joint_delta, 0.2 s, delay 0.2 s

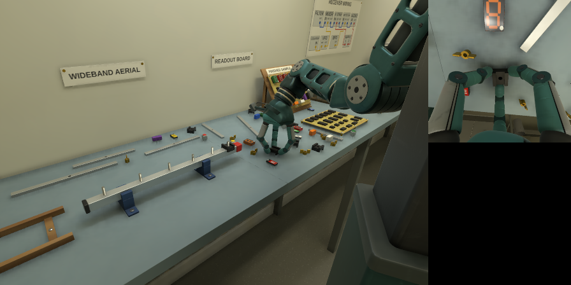R joints -32 16 78 40 -98 86, 365 261 16, 0 0 -100, 65 -76 0, 31, tips 0 -23 153, 22 13 153, -20 12 152. Torso joints 799. Base. Camera -344 186 368, 84 34 -44, 37 -93 0

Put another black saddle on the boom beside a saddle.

R500500500500500500481t500509495i488494495m509494495 B500500500
